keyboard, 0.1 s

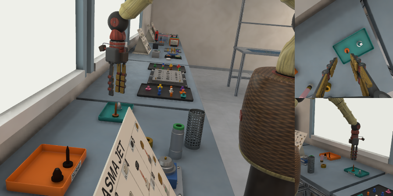R -110 324 1064, 1 100 -1, 52 0 85, 47. Camera 460, 2 31 95, 100 -8 0

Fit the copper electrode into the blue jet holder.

> d1 f9 w5
